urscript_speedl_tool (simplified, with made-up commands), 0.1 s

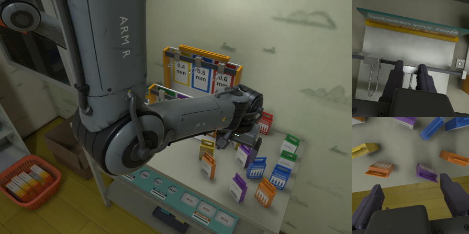R 179 562 495, 7 99 12, 85 0 -52, 94. L -228 649 974, 22 91 35, 85 0 -53, 25. Base. Camera 753, -1 65 76, 100 1 0

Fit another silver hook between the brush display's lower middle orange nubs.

right: speedl(in_tool([0.000, 0.000, 0.000, 0.00, 0.00, 0.00]), a=5)
right: rq_move(0)
left: speedl(in_tool([-0.005, 0.088, -0.185, -0.07, -0.17, -0.02]), a=5)
left: rq_move(201)
set_base([0.000, 0.000, 0.00])
